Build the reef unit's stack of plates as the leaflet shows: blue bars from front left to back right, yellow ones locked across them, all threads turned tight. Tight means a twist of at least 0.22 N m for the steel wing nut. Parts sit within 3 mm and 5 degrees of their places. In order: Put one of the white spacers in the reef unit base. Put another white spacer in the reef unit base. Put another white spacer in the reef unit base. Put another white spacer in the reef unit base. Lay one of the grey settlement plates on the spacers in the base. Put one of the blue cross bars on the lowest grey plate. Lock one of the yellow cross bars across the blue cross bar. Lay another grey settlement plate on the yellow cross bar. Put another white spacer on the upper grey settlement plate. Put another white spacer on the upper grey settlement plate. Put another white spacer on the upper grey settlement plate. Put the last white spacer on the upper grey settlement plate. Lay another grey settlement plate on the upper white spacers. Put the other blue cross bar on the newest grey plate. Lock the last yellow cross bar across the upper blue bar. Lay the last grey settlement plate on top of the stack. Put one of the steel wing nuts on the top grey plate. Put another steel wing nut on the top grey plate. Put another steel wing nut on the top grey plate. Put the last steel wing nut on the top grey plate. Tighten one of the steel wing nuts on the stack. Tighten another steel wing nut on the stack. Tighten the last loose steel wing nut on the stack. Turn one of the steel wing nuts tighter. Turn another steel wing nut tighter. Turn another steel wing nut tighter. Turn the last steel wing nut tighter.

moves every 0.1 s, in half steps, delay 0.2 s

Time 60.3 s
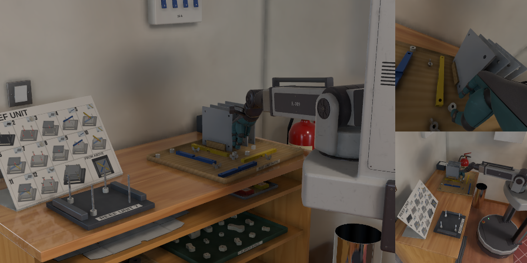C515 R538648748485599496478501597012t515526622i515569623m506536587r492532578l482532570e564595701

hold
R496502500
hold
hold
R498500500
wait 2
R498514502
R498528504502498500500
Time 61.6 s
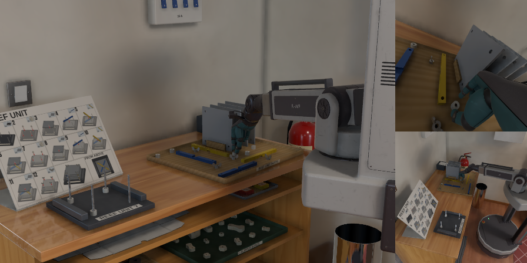C515 R537653748485599496477500597012t515526622i515569623m506536587r492532578l482532570e564599701

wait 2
Rt500502500
Rt500505500i500497500
R498502502t500505500
Rt500505500i501497500
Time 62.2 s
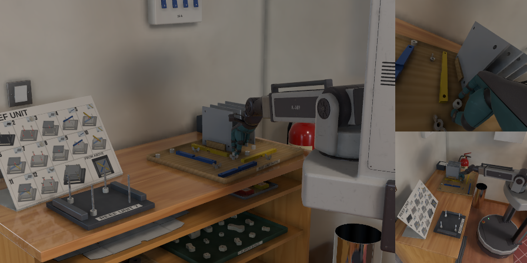C515 R537655748485599497477500597012t515526622i515569623m506536587r492532578l482532570e564601701

Rt500505500i501496500
Ri501495499
Rt499504500i500495499
Rt500500499i500501500
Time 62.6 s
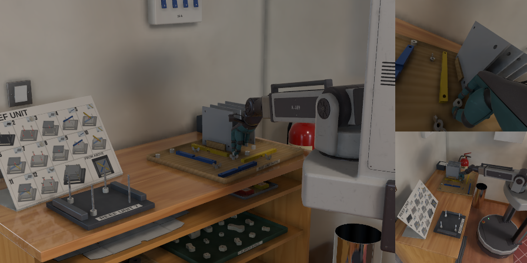C515 R537655748485599497477500597004t515532622i516566623m506536587r492532578l482532570e563601701

Rt500505498i500497500m500499499r500499498l501500499
Rt501509496i501492498m500498496r500499496l501499497
Rt501511496i502488497l502499496
Rm500498496r500499496l502499496
